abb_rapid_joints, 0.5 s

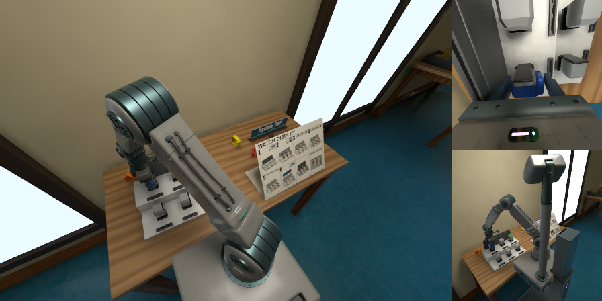R joints -29 37 -3 106 3 38 116, 510 221 134, 0 0 -100, -100 5 0, 70. Torso joints 598. Base. Camera -7 113 788, 59 -32 -74, -47 -88 0
MoveAbsJ [-28.5,36.6,-3.2,105.7,3.3,37.6,116.5], vmax, fine, tool0;
g_MoveTo 70.3;
Set_torso [598.0];
Set_base [0.0,0.0,0.0];

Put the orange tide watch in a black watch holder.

MoveAbsJ [-28.8,34.3,-3.5,105.3,3.3,40.3,116.6], vmax, fine, tool0;
g_MoveTo 66.3;
Set_base [-0.1,0.0,0.0];
